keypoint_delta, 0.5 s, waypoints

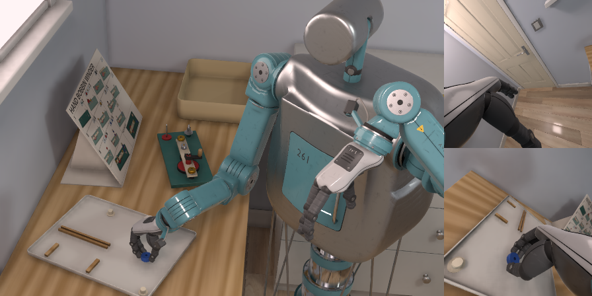R -141 1145 1219, 0 100 -1, -81 1 58, 19, tips 16 29 124, 25 64 125, 6 63 125. L 215 684 839, 0 100 0, 76 0 65, 96, tips 15 12 123, 21 -106 124, 4 -106 125. Base. Camera 1188, 3 55 83, 100 -5 0

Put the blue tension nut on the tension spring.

R479452613491500516510500487t503526490i497487495m500488495 L500500500
